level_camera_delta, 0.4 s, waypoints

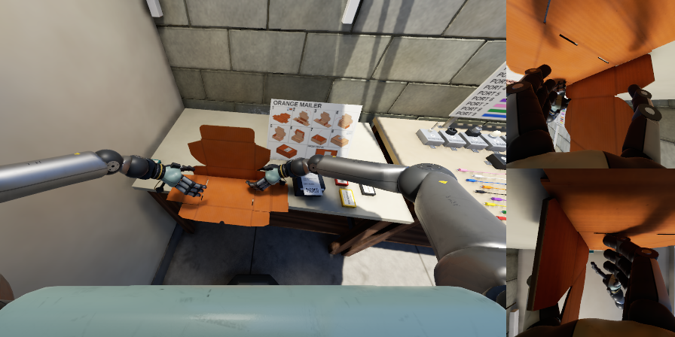R -2 657 456, -83 54 13, -9 9 -99, 40, tips 0 -30 145, 23 27 146, 0 28 147, -23 28 146. L -250 611 418, 61 74 28, -47 5 88, 115, tips 0 70 145, 23 -66 147, 0 -62 147, -23 -62 147. Base. Head 0 52. Camera 1494, 0 79 62, 100 0 0

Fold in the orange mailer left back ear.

R506519493499500497485t500505499i500514503m500500500r500500500 L474490526504533499475t500489500i500517500m500518500r500518500 B500500500
